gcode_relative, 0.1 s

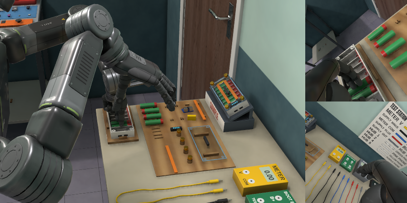R 434 -229 358, 0 0 -100, 100 0 0, 96, tips 15 -12 123, 21 106 124, 4 106 125, -13 107 122, -28 104 102. L 426 181 45, 0 -12 -99, 0 -99 12, 21, tips 15 -29 124, 24 -64 125, 6 -65 125, -10 -40 66, -22 -39 60. Base. Camera 300 -1028 856, 16 84 -52, 98 -19 0

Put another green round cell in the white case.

T1 G91 G1 X0.7 Y0.0 Z-0.3
T2 G91 G1 X8.4 Y8.9 Z5.3 A0.6 B-0.1 C0.0 S22.0
